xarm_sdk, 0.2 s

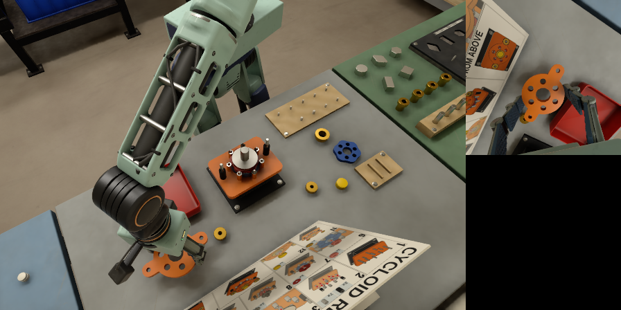R 353 -503 60, 0 0 -100, -87 -49 0, 94. Base. Camera 566 -515 682, -39 36 -85, 73 69 -4
arm.set_servo_cartesian([352.6, -502.8, 59.8, 179.9, 0.2, -60.4])
arm.set_gripper_position(576)
base.move(0.0, 0.0, 0.0)

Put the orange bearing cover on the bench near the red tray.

arm.set_servo_cartesian([354.4, -507.9, 31.5, 179.8, -0.6, -60.5])
arm.set_gripper_position(517)
